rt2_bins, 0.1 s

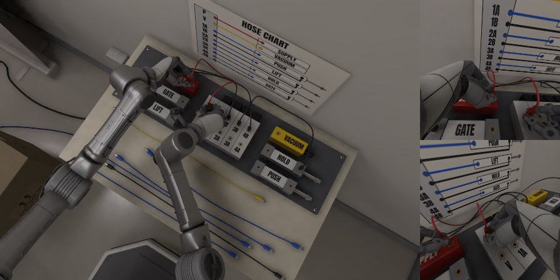R 833 81 70, 51 42 -75, 64 -77 1, 0, tips 17 40 134, 18 62 136, 7 49 67, -11 47 60. L 873 180 91, 17 -64 -75, -97 -26 0, 0, tips 17 -40 134, 17 -62 137, 7 -49 67, -11 -46 60. Base. Camera 529 -104 1087, 20 12 -97, 51 -86 0

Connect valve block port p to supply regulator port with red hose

0 128 128 128 128 128 128 254 128 128 128 128 128 128 128 128 128 128 128 128 128 127 128 128 128 128 255 128 128 128 128 128 128 128 128 128 128 128 128 128 128 128
